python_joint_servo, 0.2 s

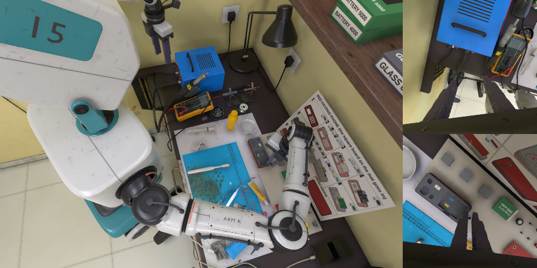R joints 90 55 -97 86 91 -83 24, 503 -351 63, -2 0 -100, 11 -99 -1, 9. L joints 126 53 -109 106 113 -94 50, 423 259 250, 0 0 -100, 0 -100 0, 60. Torso joints 302. Base. Camera 82 -364 898, 31 33 -89, 75 -66 2
right.servo_j([1.565, 0.967, -1.699, 1.496, 1.593, -1.457, 0.420])
right.gripper.move(0.009)
left.servo_j([2.203, 0.920, -1.906, 1.845, 1.974, -1.644, 0.874])
left.gripper.move(0.060)
torso.move(0.302)
base.move(0.000, 0.000, 0.000)

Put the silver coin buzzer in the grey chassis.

right.servo_j([1.552, 0.849, -1.676, 1.484, 1.595, -1.469, 0.831])
right.gripper.move(0.008)
